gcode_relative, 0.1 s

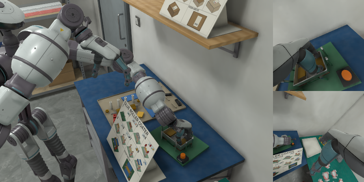R 637 -106 646, 0 0 -100, 100 0 0, 119, tips 21 -14 152, 30 130 154, 6 130 155. L 864 236 60, 5 -3 -100, -50 -86 0, 22, tips 21 -29 153, 22 -88 155, 8 -54 91. Base. Camera 1058 -808 1118, -34 76 -56, 92 38 -6

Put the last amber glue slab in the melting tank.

T2 G91 G1 X0.0 Y0.0 Z1.5 A0.0 B0.0 C0.0 S22.9
